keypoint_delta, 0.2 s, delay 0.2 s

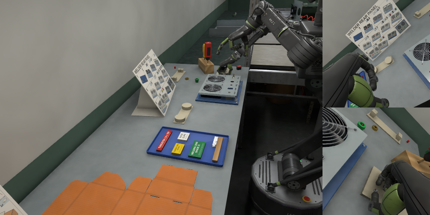R 411 676 1706, -3 100 1, -94 -3 35, 7, tips 17 31 106, 18 62 107, 6 44 74, -10 40 66, -21 39 59. L 338 361 1187, 1 100 0, 94 -1 -35, 61, tips 14 -6 125, 19 -31 88, 4 -132 119, -9 -33 68, -19 -34 62. Base. Camera 690, -3 47 88, 100 7 0

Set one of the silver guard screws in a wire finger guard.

R500500501494500502506500497t500505500i500492500m500500500r500500500l501500500 L500500500504500498496500501t500500500i500500500r500500499l501500501 B500500500
